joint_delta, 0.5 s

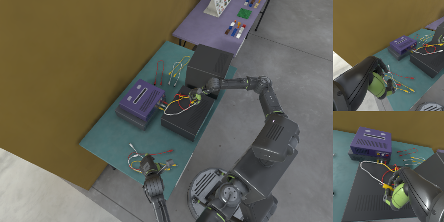R joints 84 47 -83 99 73 -66 67, 543 -152 248, -16 35 -92, 97 -9 -21, 1, tips 18 35 106, 18 56 108, 6 45 62, -10 43 56, -22 42 51. L joints 87 95 -59 120 106 -71 36, 379 335 418, 0 -42 -91, -100 0 -1, 11, tips 18 -28 106, 17 -66 108, 7 -43 74, -10 -40 66, -21 -40 59. Torso joints 454. Base. Camera 138 497 1391, 37 -36 -86, -70 -71 0

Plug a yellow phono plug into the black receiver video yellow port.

R513527507549481396724499t501507496i502492495m500500501r500499500l500500501 L500500500500500500500501t500500500i500500500m500500500l500500500 B500500500
